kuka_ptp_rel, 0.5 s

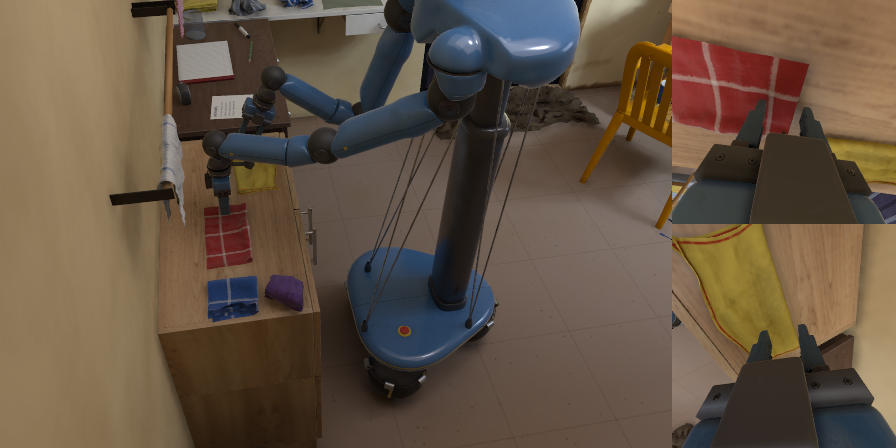R joints 4 11 116 2 -102 -88, 553 -240 914, 42 0 -91, 90 -9 42, 40. L joints -24 51 36 -2 -87 23, 649 -26 828, 1 3 -100, -1 -100 -3, 50. Torso joints 642. Base. Camera 578 1391 2124, -13 -70 -71, -98 18 1

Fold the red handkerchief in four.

R: PTP_REL {A1 0.00, A2 0.00, A3 -0.07, A4 0.00, A5 0.06, A6 0.01}
L: PTP_REL {A1 -0.03, A2 1.37, A3 -5.50, A4 -0.01, A5 4.12, A6 0.14}
